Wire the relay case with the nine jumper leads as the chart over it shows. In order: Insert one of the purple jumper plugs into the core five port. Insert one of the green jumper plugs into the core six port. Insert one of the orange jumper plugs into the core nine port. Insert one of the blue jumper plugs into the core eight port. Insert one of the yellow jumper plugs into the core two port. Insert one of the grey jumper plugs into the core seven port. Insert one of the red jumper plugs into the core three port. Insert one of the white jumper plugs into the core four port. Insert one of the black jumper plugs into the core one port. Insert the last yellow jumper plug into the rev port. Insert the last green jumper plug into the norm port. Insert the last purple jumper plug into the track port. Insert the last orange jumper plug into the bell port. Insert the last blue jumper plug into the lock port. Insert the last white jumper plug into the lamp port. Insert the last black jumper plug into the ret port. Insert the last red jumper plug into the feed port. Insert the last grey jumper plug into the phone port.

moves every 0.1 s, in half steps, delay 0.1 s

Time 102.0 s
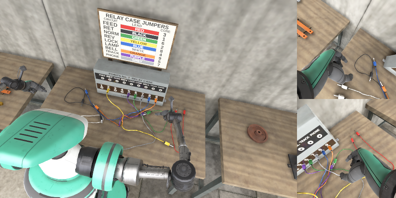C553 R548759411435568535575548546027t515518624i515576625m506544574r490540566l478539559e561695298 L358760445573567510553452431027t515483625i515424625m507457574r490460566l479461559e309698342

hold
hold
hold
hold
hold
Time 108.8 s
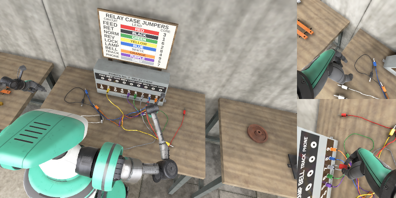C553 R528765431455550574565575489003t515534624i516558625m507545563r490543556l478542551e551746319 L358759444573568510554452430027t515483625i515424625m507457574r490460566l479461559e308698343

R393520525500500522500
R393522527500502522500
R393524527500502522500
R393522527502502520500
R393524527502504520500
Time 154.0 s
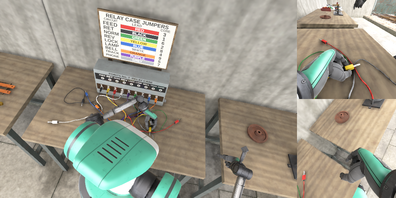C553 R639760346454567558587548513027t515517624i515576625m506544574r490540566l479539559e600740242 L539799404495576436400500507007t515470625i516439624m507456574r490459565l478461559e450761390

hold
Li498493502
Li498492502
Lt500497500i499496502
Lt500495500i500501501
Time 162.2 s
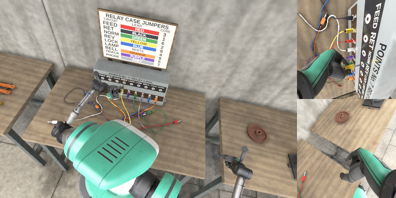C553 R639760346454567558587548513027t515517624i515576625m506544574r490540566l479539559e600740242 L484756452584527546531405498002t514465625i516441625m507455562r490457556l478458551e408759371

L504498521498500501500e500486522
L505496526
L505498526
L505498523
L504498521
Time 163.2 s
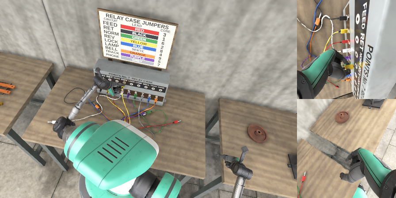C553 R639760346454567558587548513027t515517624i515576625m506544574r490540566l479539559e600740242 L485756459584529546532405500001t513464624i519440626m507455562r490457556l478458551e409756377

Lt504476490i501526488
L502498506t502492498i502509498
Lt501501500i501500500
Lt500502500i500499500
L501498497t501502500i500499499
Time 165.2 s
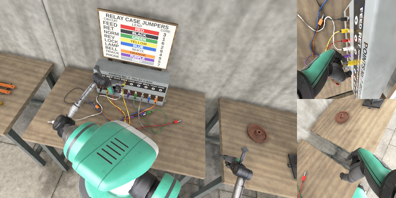C553 R639759345454567558587548513027t515517624i515576625m506544574r490540566l479539559e600740242 L485750458584530545533405501013t515472624i514430626m506457574r490460566l478461559e409754379

L493500497502500499500t500510500i501499499
L477498476500500500500t500511500i501496499e481504474
L463486448i501494499e473508458
L451468429501502502500i500494500
L456460426502510506500
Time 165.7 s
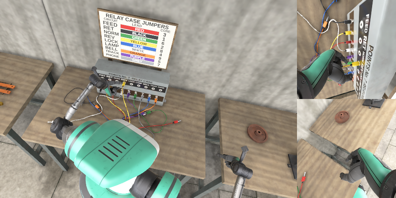C553 R639760346454567558587548513027t515517624i515576625m506544574r490540566l479539559e600741242 L480749452584530545533406501026t515482624i515426625m506457574r490460566l478461559e406754375

L468462437502518511500
L481476467504528514500
L488488493506534517500
L491496508508536519500
L489496509510534520500
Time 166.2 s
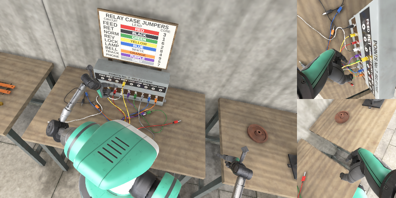C553 R639760346454567558587548513027t515517624i515576625m506544574r490540566l479539559e600740242 L474742441588538529542410490027t515483624i515424625m506457574r490460566l478461559e402753371

L488496508512534518500
L486496504512536518500
L482500505511536517500
L476504504513534516500
L468510502516534513500
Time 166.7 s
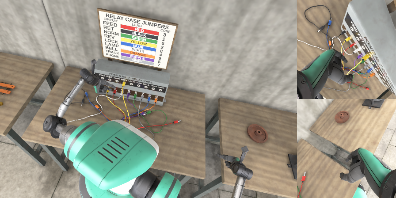C553 R639760346454567558587548513027t515517624i515576625m506544574r490540566l479539559e600740242 L470742442587550506549419466027t515483624i515424625m506457574r490460566l478461559e399747375

L461512499517534511500
L456516495517534511500
L451518494517534511500
L445524493518536510500e489512464
L440526492519536507500e479502457
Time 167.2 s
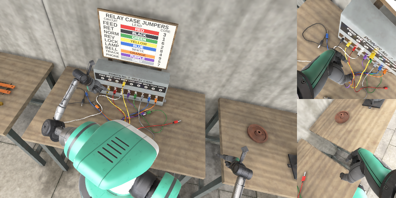C553 R639760346454567558587548513027t515517624i515576625m506544574r490540566l479539559e600740242 L458747441580559488542431441027t515483624i515424625m506457574r490460566l478461559e398749370

L433528489519536507500e483508452
L427530488519534504500e494518454
L425534487521534503500
L424536485520534501500
L432532487517532501500
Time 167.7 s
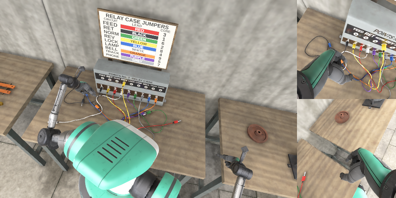C553 R639760346454567558587548513027t515517624i515576625m506544574r490540566l479539559e600740242 L440755438572565476523445420027t515483624i515424625m506457574r490460566l478461559e395753358

L446526490514526500500
L470514494
L489504498503506501500
hold
hold
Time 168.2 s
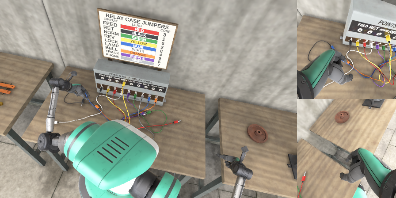C553 R639760346454567558587548513027t515517624i515576625m506544574r490540566l479539559e600740242 L430759436568567471510452413027t515483624i515424625m506457574r490460566l478461559e396755353

hold
hold
B499502504
B498510515
B495520531
B492530547
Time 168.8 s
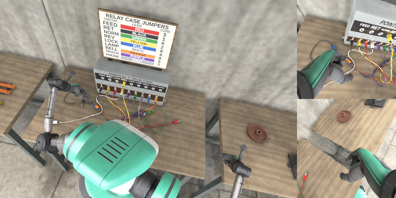C553 R636760350452567557586548515027t515517624i515576625m506544574r490540566l479539559e600740244 L426759434569567473513452413027t515483624i515424625m506457574r490460566l478461559e394755353

B489538559
B487544567
B486546571
B487544570
B488540564
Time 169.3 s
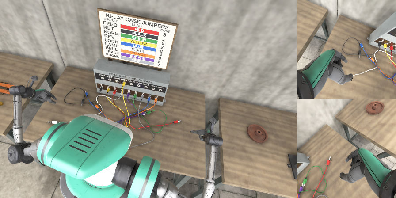C553 R600760386441568545581548534027t515517624i515576625m506544574r490540566l479539559e590740272 L376760422573567488531452418027t515483624i515424625m506457574r490460566l478461559e366755336

B490533553
B493525539
B496514523
hold
hold
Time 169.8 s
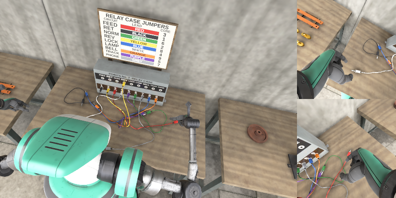C553 R572759404436568536575547545027t515517624i515576625m506544574r490540566l479539559e578740293 L345760407575567499543452424027t515483624i515424625m506457574r490460566l478461559e346755318

hold
hold
hold
hold
hold
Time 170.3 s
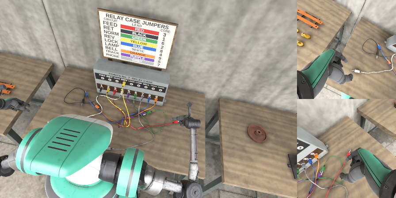C553 R574760404435567536575548545027t515517624i515576625m506544574r490540566l479539559e578740293 L347759407574567499543452424027t515483624i515424625m506457574r490460566l478461559e347755318

hold
hold
hold
R491510520505494493500t500503500i500498500
R483522542510486486500t500509500i500492500
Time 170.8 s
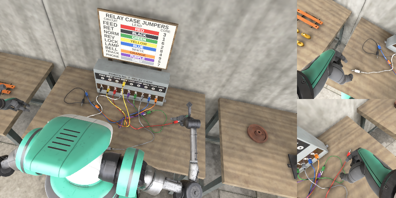C553 R574760404436567536575548546027t515517624i515576625m506544574r490540566l479539559e578740293 L347759407574567499543452424027t515483624i515424625m506457574r490460566l478461559e346755318

R479530561513480481500t500502500i500497500
R478536569514478479500t501507499i501494499m500500499r500500499
R477538573518476478500t500501500i500498500m499500500r501500500
R475540574520476478500t500504500i500496500m499500500r500500501
R473540574523476480500t499503500m500500501r500500501
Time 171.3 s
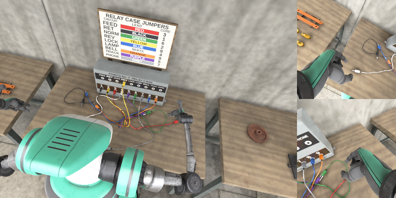C553 R568769420441574533571528564017t515525624i516569625m506544574r490540566l479539559e579740302 L347759407574567499543452424027t515483624i515424625m506457574r490460566l478461559e346755318

R471540575523476480500t500501500i500499500
R473542574523476480500t501508498i501492498m501500499r500500498l500501499
R474548570521478482500t500501500i499499500m500501500r500500499l500500501
R481556552516484487500t500503499i500497499m500500499l500501500
R487558531511490492500t501509498i501492498m500500498r500500498l500500498
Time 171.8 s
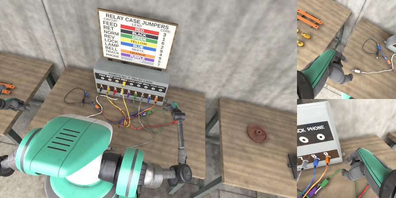C553 R562780438446577535559505581009t515530624i516565625m506544574r490540565l479539559e572751315 L347759407574567499543452424027t515483624i515424625m506457574r490460566l478461559e346755318

R494548513t500499500i500501500m500500501r500500501l501500500
R499530504504500499500t500505499i500495499m500500499r500500499l500500499
R500514500t499494502i499505502m500500502r500500502l500500502
R500506500t500502500i500498500m500500499r500501500l500500501
Rt499495501i499504501m500500501r500500501
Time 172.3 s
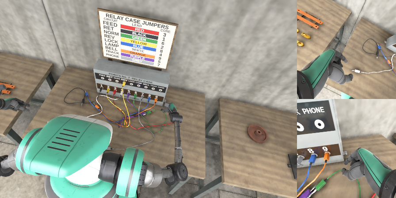C553 R561789441447577536557500582006t515532623i516562625m506543574r490540565l478539559e568755318 L347759407574567499543452424027t515483624i515424625m506457574r490460566l478461559e346755318

Rt500497501
hold
hold
R500514500
R498528500
R498536500
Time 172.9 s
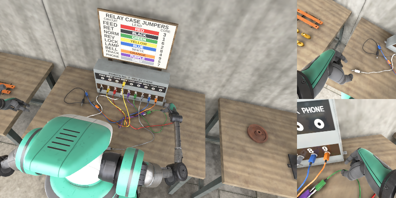C553 R561790441447577537557500582011t515529625i515565625m506544574r490540566l479539560e568755318 L347759407574567499543452424027t515483624i515424625m506457574r490460566l478461559e346755318

R498534500
R498526500
R500518500
R500508500
hold
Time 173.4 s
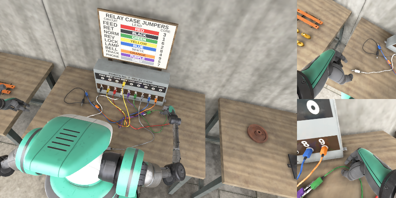C553 R561797441447577536557500582011t515529625i515565625m506544574r490540566l479539560e566758319 L347759407574567499543452424027t515483624i515424625m506457574r490460566l478461559e346755318

R500500500
hold
Rt500504500i500499501
Rt500506500i500497501
Rt500506500i501496500
Rt500506500i501493500
Rt500505500i501493500
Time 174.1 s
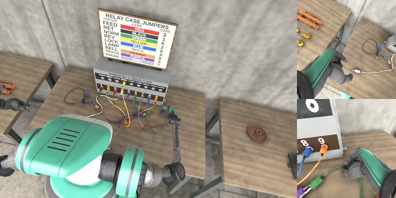C553 R561798441447577536557500582004t516534625i516562626m506544574r490540566l479539560e566758319 L347759407574567499543452424027t515483624i515424625m506457574r490460566l478461559e346755318

Rt499505500
Rt499505500i500493500
Rt499506499i500494499
Rt500507500i501494499
Ri501494499
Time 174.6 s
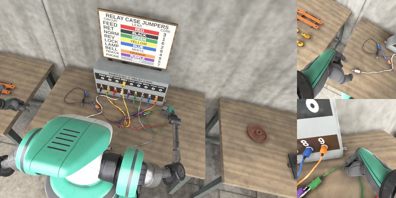C553 R561798441447577537557500582000t515541625i516553626m506544574r490540566l479539560e566758319 L347759407574567499543452424027t515483624i515424625m506457574r490460566l478461559e346755318

Rt500506499
Ri501494498
Rt501513496i502488496m500500498r500500499l500500499
Rt501521493i503482493m500500497r500500497l500500497
Rt502526490i504477490m500500497l501500497
R502502500t502526490m500500497r500500497
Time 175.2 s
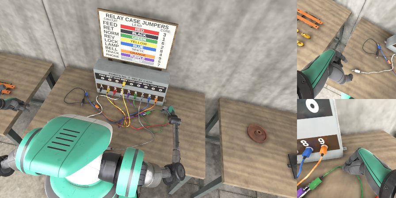C553 R561798441447577537557500582000t515542626i517551625m506544573r490540565l479539559e566758319 L347759407574567499543452424027t515483624i515424625m506457574r490460566l478461559e346755318

R508502497t500503499i499500500m500500497r500500497l501501498
R511502494t500500498i500501500r500501498l500501498
R515504493i500501500m500500501r500501501l500500501
R521502490t500514495i503488495m500500501r500500501l500500501
R532502484t501523493i504482492m500500499r500500499l500500499
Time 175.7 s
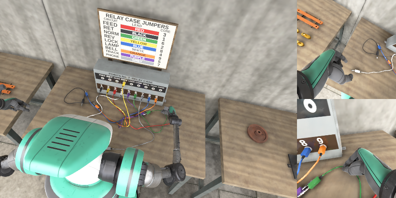C553 R562798441447576537557500582000t516540625i517551625m506544569r490541561l479540555e566757318 L347759407574567499543452424027t515483624i515424625m506457574r490460566l478461559e346755318

R541502480t501528491i504479490m500500497r500500497
R547504477t502528490m500500497l500500498
R550504474m500500497r500500497l500501498
R552504474t502526490i505477489m500500497l500501498
R553502476m500500497r499501498l500501498
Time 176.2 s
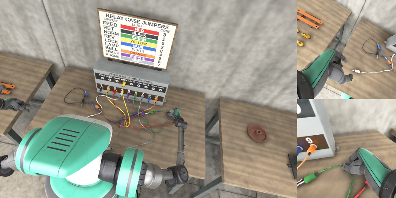C553 R572798436447576537557500582000t516542626i517551626m506544567r490541559l478540554e569755315 L347759407574567499543452424027t515483624i515424625m506457574r490460566l478461559e346755318

R553504478m500501498r499501498l500501498
R551504480m500501498
R550504483r500501499
R536504487
R519504494r500502499
